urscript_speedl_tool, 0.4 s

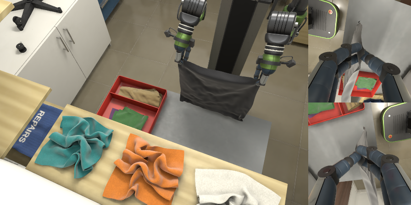R 57 792 633, -3 100 -7, 52 7 85, 0, tips 0 -6 146, 12 3 148, -12 4 148. L 353 792 511, -2 100 -7, -23 -7 -97, 0, tips 0 5 147, 12 -5 148, -12 -5 148. Base. Camera 1183, -7 88 48, 100 8 0

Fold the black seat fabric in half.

speedl(in_tool([0.000, 0.000, 0.000, 0.00, 0.00, 0.00]), a=5) # right
rq_move(255) # right
set_thumb([0.000, 0.000, 0.000]) # right
set_index([0.000, 0.000, 0.000]) # right
set_middle([0.000, 0.000, 0.000]) # right
speedl(in_tool([0.000, 0.000, 0.000, 0.00, 0.00, 0.00]), a=5) # left
rq_move(255) # left
set_thumb([0.000, 0.000, 0.000]) # left
set_index([0.000, 0.000, 0.000]) # left
set_middle([0.000, 0.000, 0.000]) # left
set_base([0.000, 0.000, 0.000])
